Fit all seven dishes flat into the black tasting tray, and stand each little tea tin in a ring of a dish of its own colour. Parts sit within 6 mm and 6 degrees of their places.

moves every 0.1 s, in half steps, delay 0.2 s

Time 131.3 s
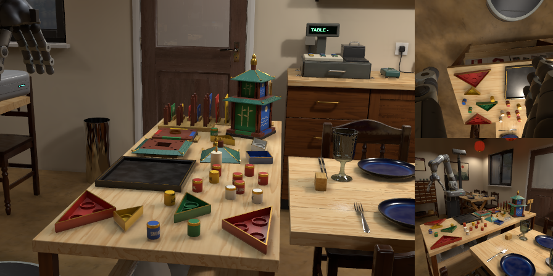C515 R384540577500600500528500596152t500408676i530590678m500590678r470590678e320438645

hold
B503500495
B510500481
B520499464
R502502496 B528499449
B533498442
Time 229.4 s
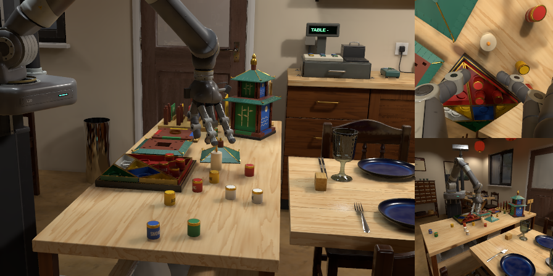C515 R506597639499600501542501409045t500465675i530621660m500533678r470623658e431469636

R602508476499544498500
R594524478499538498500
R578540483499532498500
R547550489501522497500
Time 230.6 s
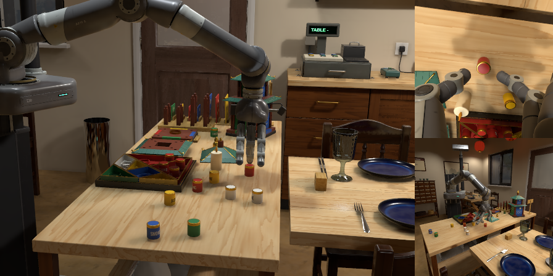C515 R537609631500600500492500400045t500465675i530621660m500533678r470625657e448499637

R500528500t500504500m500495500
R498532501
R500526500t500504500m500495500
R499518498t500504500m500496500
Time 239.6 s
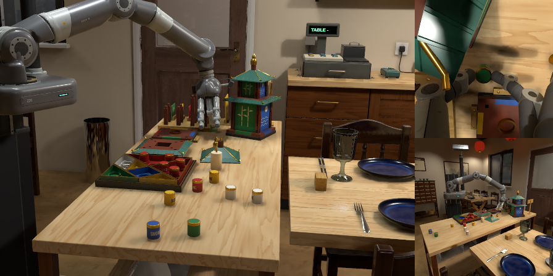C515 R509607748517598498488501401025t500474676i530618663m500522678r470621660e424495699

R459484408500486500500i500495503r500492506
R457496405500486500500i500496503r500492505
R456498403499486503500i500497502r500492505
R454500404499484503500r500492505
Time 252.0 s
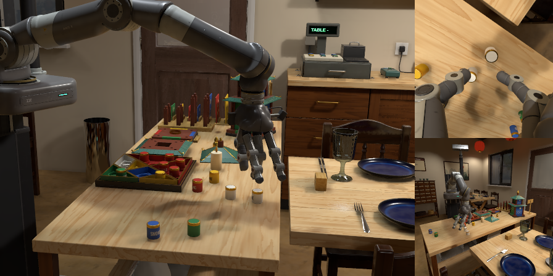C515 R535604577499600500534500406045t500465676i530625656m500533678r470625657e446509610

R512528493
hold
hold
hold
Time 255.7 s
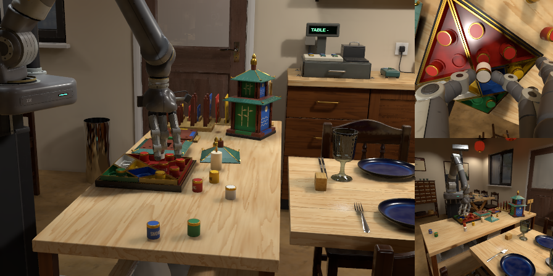C515 R463601627501600499534499406024t500475675i530595676m500522677r470595676e408449635

R418504554
R425510550
R448524534
R477540516
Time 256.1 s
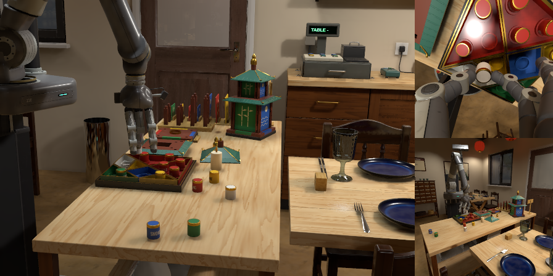C515 R445602639501600499534499406024t500475675i530595676m500522677r470595677e399444641

R495536503
hold
R500500500
hold
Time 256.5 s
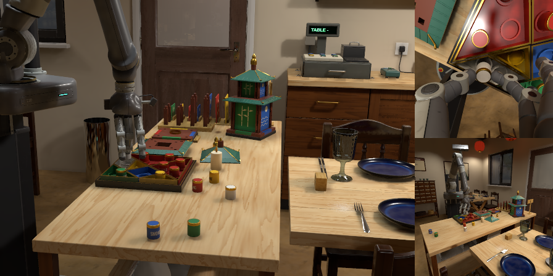C515 R440609643500600500534500406024t500475675i530595676m500522677r470595677e405447642

hold
hold
R500506500502500499500
R500514500
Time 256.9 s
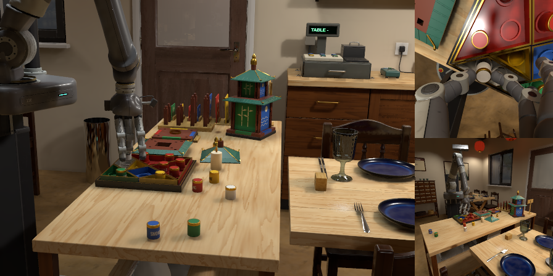C515 R440608643500600500534500406024t500475675i530595676m500522677r470595677e405447642

R502518499
R502516499
R500512500
R500508500
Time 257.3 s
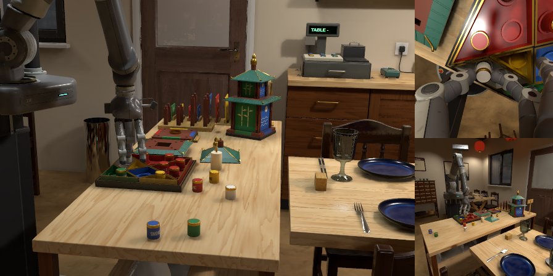C515 R440611643500600500534500406024t500475675i530595676m500522677r470595677e408449642

R500504500
hold
hold
Rt500508498m500487496
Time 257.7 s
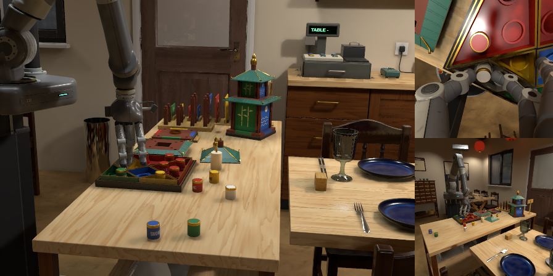C515 R440613643500600500534500406024t500475675i530595676m500522677r470595677e410450642

R500502500t500503499m500496499
Rt500499500m500501500
R500496500t500498500m500502500
R499476498t500497500m500503500
R504456495500502500500t500496500m500504500
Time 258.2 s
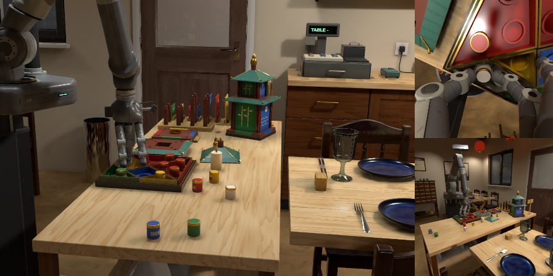C515 R440613643500600500534500406027t500473675i530595676m500524678r470595677e410450642

R526450478500506500500t500492500i500514493m500508500r500515492
R551456457500510500500i500520489r500520488
R569474444500512500500i500522486r500521487
R576492440500514500500i500515489r500516489
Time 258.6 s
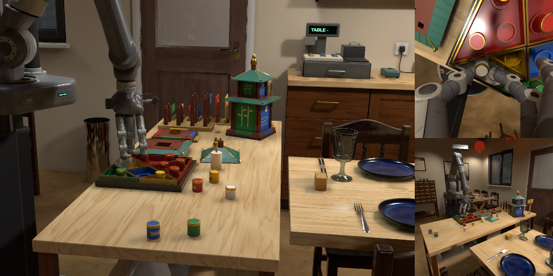C515 R444604639501600500531500405038t500468675i530602673m500530678r470601673e402445639

R575500438501516502500i500511491m500501500r500512491
R577500437500516500500i500507494r500507494
R577500437499518498500
R575500438498518501500r500503498
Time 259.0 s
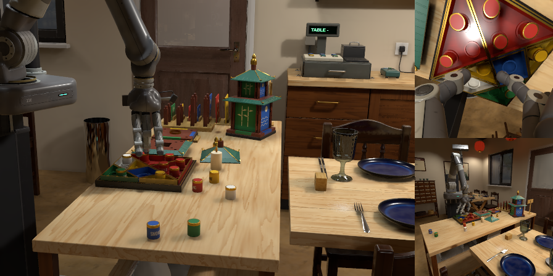C515 R461602626500600501520501402045t500465675i530621660m500533678r470622659e410450634

R577500437498518501500i500501499r500505496e540534473
R577500437499516498500r500503497
R575500438499516498500
R575500438499516498500i500501500
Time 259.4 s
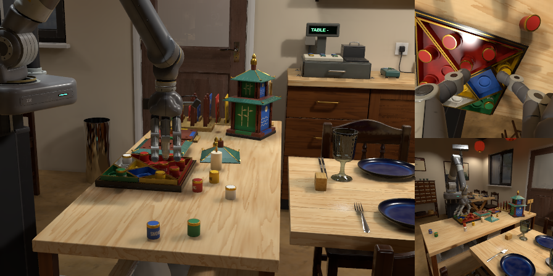C515 R478602611499600500506500400045t500465675i530624657m500533678r470624657e419458628

R572508445499512498500
R562516448499510498500
R540528465499508498500
R519536485
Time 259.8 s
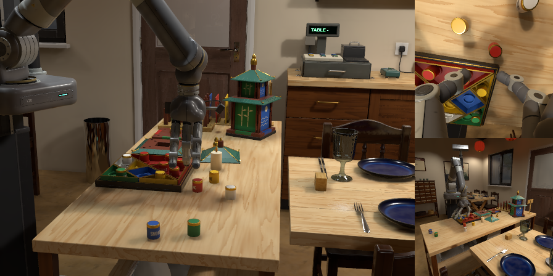C515 R494603598499600500496500400045t500465675i530625656m500533678r470624657e428468622

R505524497
hold
hold
hold
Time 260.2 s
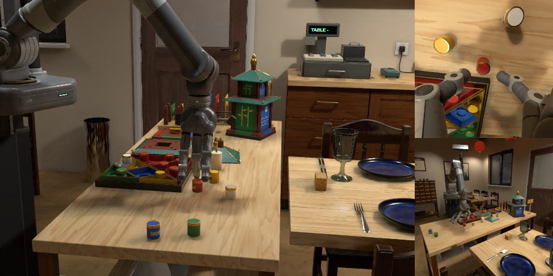C515 R498609594500600500493500400045t500465675i530625657m500533678r470624657e431472621

R500516500t500503500m500496500
R500530500t500504500m500495500
R500530500502502499500m500495500
R498524501t500504500m500495500
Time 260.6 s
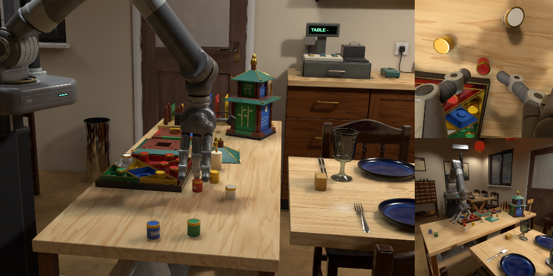C515 R498611595500600500493500400043t500465675i530625657m500532678r470624657e432474621

R497518499500500500500t500504500m500495500
R500510500t500504500m500495500
Rt500504500m500495500
Rt500504500m500495500
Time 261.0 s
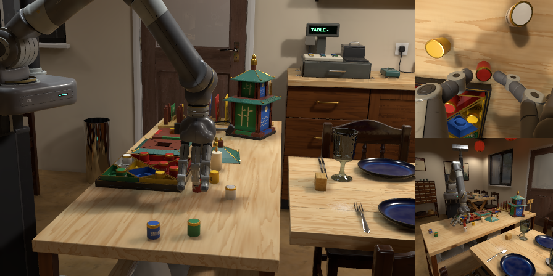C515 R498616595500600501492501400032t500470675i530625657m500526678r470624657e434476620

Rt500504500m500495500
R499496498t500502499i500499501m500494498r500499501
R499476498t500506498i500495504m500488495r500493506
R497454502t500510497i500492507m500482493
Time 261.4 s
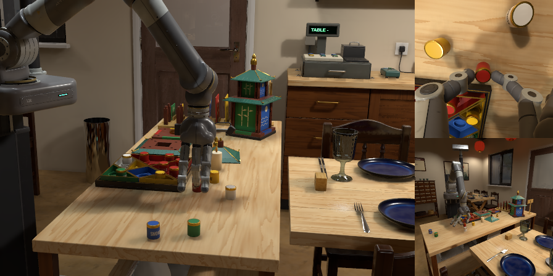C515 R498616595500600500493500400027t500473676i530625657m500523679r470624657e434476620

R489436513m500484494r500492506
R477436527t500512496i500492506m500484494r500492506
R459458549i500492506r500492506
R444484567i500492506r500492505
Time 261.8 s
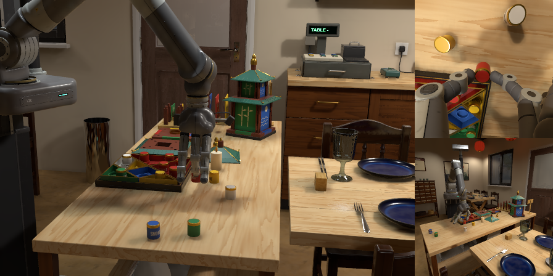C515 R496605596500600500492500400025t500473676i530618663m500521677r470616664e427467623

R439498574i500492505r500492505
R437498575r500492505
R436498574i500497502r500492505
R436498574i500495503r500492505
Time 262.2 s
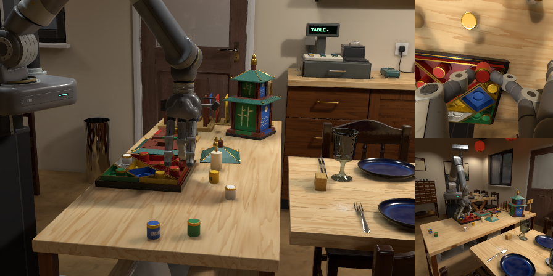C515 R484602611501600500492500400024t500473675i530608670m500521677r470607670e419458632

R436498574
R438500573i500497501
R443508565i500498501r500499500
R451518556
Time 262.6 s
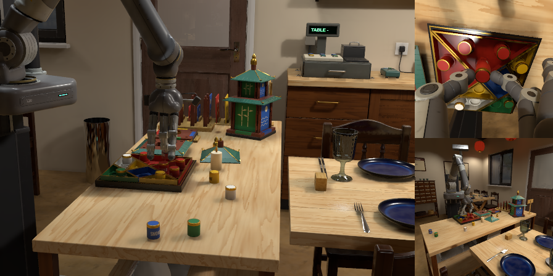C515 R470601628501600500492500400024t500473675i530603673m500521677r470599675e412451640

R472530532i500496502
R492538509i500497501r500498501
R500526500
Ri500498501r500497501
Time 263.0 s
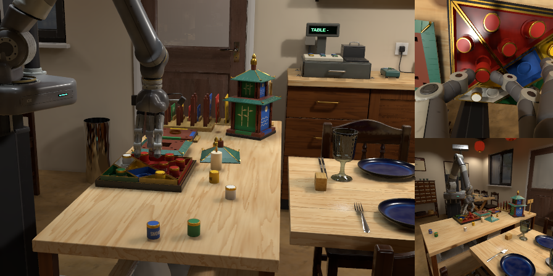C515 R461606638500600500492500400024t500473675i530600674m500521677r470598675e413452643

Ri500497501
hold
R502502499
R499508498
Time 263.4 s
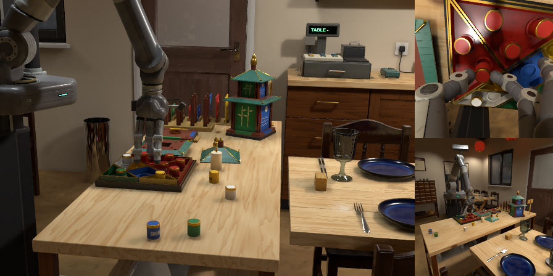C515 R461608638500600500493500400024t500473675i530597676m500521677r470595676e414453643

R499512498501500497500
R501516497
R502516499
R500512500
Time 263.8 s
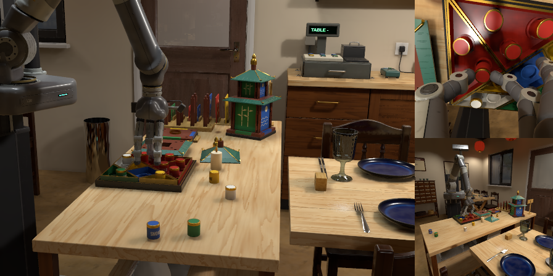C515 R462610638501600501492501400024t500473675i530595676m500521677r470595676e415454642

R500508500
hold
hold
hold
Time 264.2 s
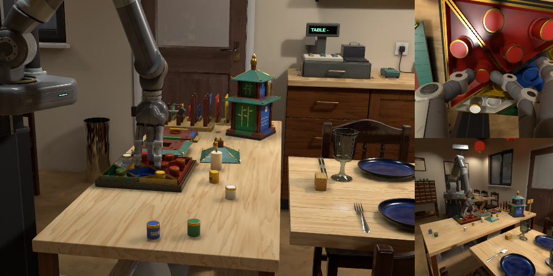C515 R462613638501600501493501400024t500473675i530595676m500521677r470595676e417455642

R498500501t500509497i500499500m500488496
R498502501t500503499i500499500m500496499
Rt500499500i500501500m500501500
R500496500t500498500i500501500m500502500
R500476500t500496500m500503500
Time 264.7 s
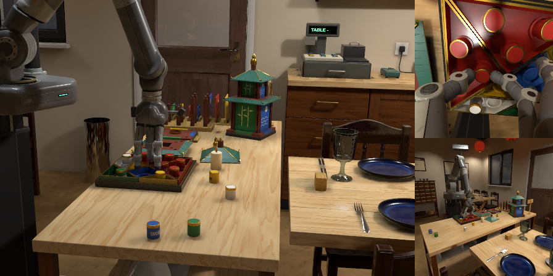C515 R462613638501600501493501400026t500473675i530594676m500522678r470595676e417456642

R505454497500504500500t500495500m500503500
R532450484500512500500t500492500i500514492m500510500r500515492
R563458469500520500500t500495500i500519489r500517491
R581476460501528502500i500523486r500517490e525518488
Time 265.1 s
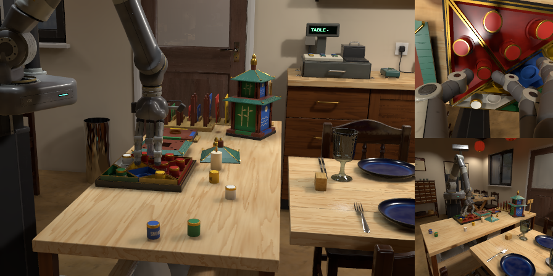C515 R463606637502600501490501401033t500469675i530596676m500525678r470595676e412452643

R588492456501532502500i500517488r500516489e542532489
R591500457498534501500i500510492r500513490e550540494
R589502458498536501500i500504496r500510492e548542495
R591500457500536500500i500505496
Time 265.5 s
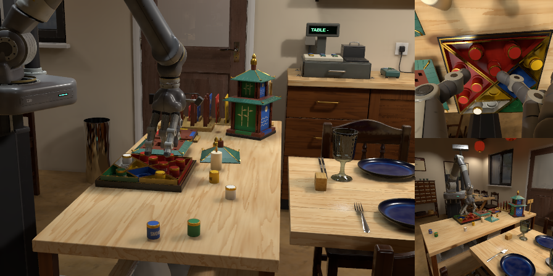C515 R481602628500600501468501405045t500465675i530620661m500533678r470617664e420458641

R588500456499534498500r500503497
R583508459499528498500
R573516467499524498500r500501499
R547528478499516498500
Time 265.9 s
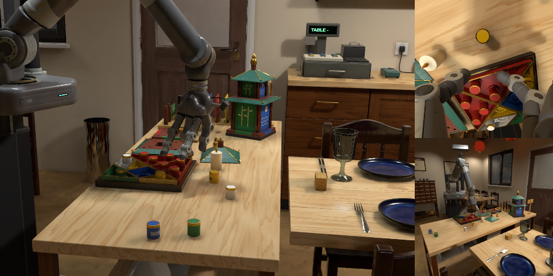C515 R501602618500600500444500417045t500465675i530624658m500534678r470624658e431469639

R521536488499508498500
R507524496
hold
hold
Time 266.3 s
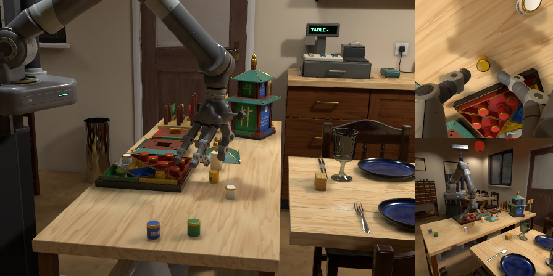C515 R510609614499600500435499424045t500465675i530625657m500534678r470625657e437477638

R497498499502500499500
hold
hold
R500514500t500503500m500496500
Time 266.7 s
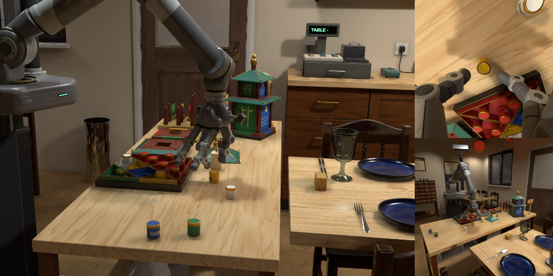C515 R510609614500600500435500424045t500465675i530625657m500534678r470625657e437477638

R500528500t500504500m500495500
R500532500
R500526500t500504500m500495500
R500518500t500504500m500495500
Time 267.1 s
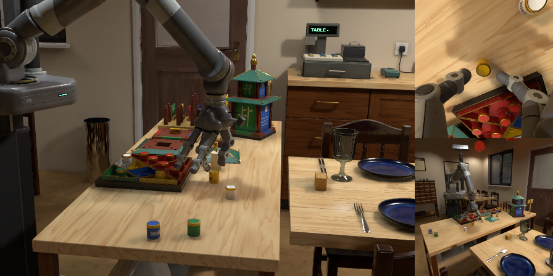C515 R510613614500600500435500424040t500467675i530625657m500530678r470625657e439480637

R500510500t500504500m500495500
Rt500504500m500495500
Rt500504500m500495500
Rt500504500m500495500
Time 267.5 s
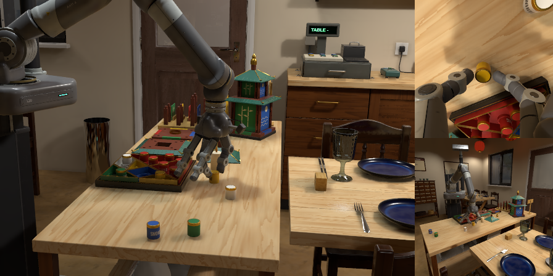C515 R510616614500600500436500424030t500471675i530625657m500525678r470625657e440481637

R500496500t500501500i500499501m500497499
R500474500t500505498i500496504m500490496r500495504
R497450502t500509497i500493506m500484494r500493506
R478436506498508501500t500511497i500492507m500483494r500493506
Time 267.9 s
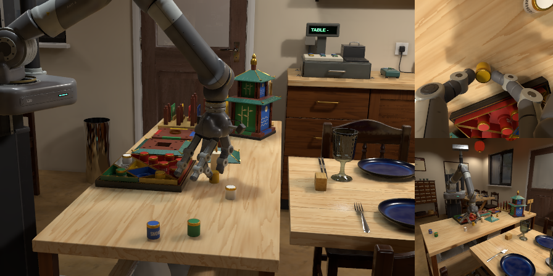C515 R510615614500600500435500424027t500473676i530625657m500523678r470625657e439480637

R457438509498516501500t500511497i500490508r500492506
R430460515500526500500i500492506r500492506
R410486520501534502500r500492506
R402498522501540502500i500495503r500492505
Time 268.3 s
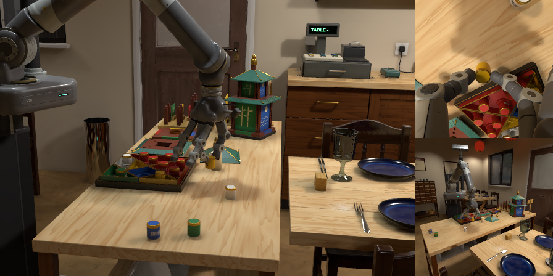C515 R503602615501600500429500429024t500474675i530614666m500521678r470616664e430468641

R400498523500544500500r500492505
R400498523498544501500i500498501r500492505
R400498523499544503500i500495503r500492505
R402498522501542502500i500494503r500492504
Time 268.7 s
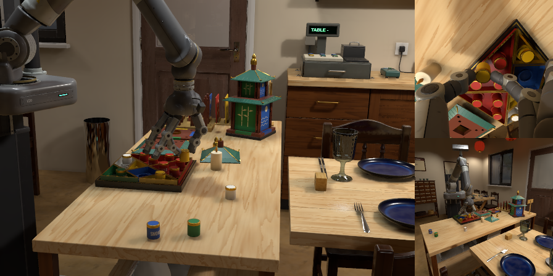C515 R481602621501600500410501455024t500474675i530608670m500521678r470606670e419457647

R404498521501540502500
R408506521499534503500i500496502
R421516520499528503500i500495502r500497501
R453532511501516502500
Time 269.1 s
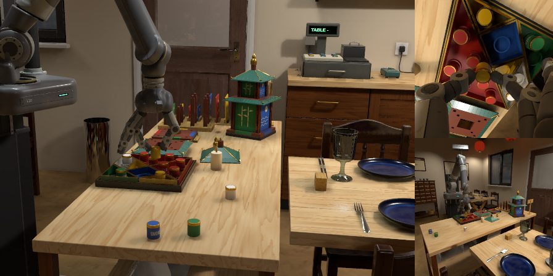C515 R459601626501600500401501486024t500474675i530602673m500521678r470597675e408450651

R485540502501506502500i500495502
R499528498
hold
hold
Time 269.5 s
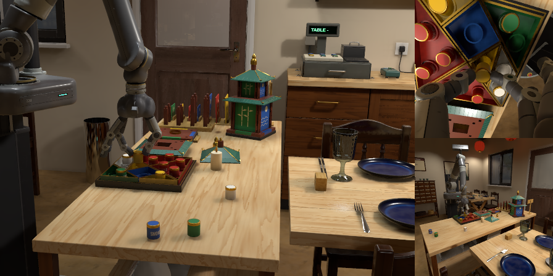C515 R451608628500600500400500497024t500474675i530597675m500521678r470595676e411452651

hold
R500508500
R499514498499500498500
R499516498
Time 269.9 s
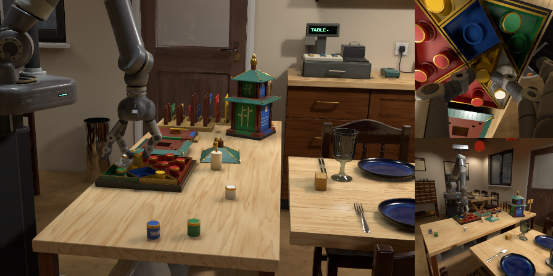C515 R451609628500600500400500497024t500474675i530596676m500521678r470595676e412452651

R499514498
R500512500
R500508500
R498504501
